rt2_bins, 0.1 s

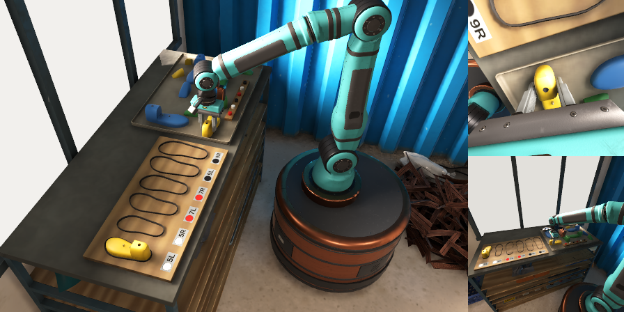R 546 223 37, 0 0 -100, 100 2 0, 37. Camera 61 1299 1025, 24 -68 -70, -94 -34 1

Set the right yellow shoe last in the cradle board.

0 127 143 136 128 128 136 200
